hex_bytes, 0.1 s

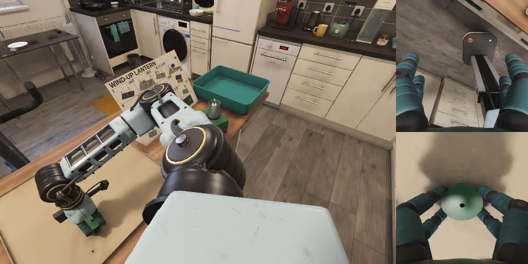R -327 601 225, 0 100 -1, 73 -1 -68, 39, tips 19 -27 131, 19 28 131, -19 29 131, -19 -29 131. L -301 278 -275, 0 100 0, 12 0 99, 112, tips 19 66 131, 19 -66 131, -19 -66 131, -19 66 131. Base. Head -83 44. Camera 623, 0 69 72, 100 0 0

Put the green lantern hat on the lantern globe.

800800800800800800CA3800800800800800800800800800800800800800800800800800800000800800800800800800800800800800800800800800800800800
